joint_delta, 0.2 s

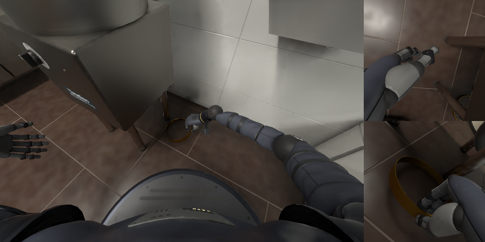R joints 46 25 -72 70 -102 44 139, 542 -55 63, 0 0 -100, 32 95 0, 0, tips 15 39 124, 25 51 125, 5 52 125, -10 42 56, -22 42 51. L joints -31 49 61 119 87 -98 106, 347 461 372, 47 -76 -45, -9 -55 83, 32, tips 69 -88 87, 32 -130 109, 6 -139 116, -21 -131 110, -46 -111 96. Torso joints 58. Base. Head 0 55. Camera 122 0 759, 57 0 -82, 0 -100 0

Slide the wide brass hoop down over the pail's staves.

R526527504566486533556500t505532484i494484492m500484490r500501499l500500501 L500500500500500500500499t500500500i500500500m500500500r500500500 B500500500
